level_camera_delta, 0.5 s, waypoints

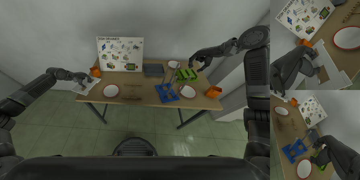R 338 334 399, 0 100 0, -57 0 82, 30, tips 15 24 124, 23 69 125, 7 69 125, -10 40 66, -21 39 60. L -383 548 462, 0 100 0, -39 0 -92, 34, tips 15 -21 124, 24 -70 125, 6 -70 126, -10 -40 60, -21 -40 54. Base. Head 0 52. Camera 628, 0 81 59, 100 0 0

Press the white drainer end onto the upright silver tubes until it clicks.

R501500499500500500501t500500500i499500500m500501500r500500500l500500500 L500370500500484500484t503471492i497515496m499514495r499498497l500499497 E500499
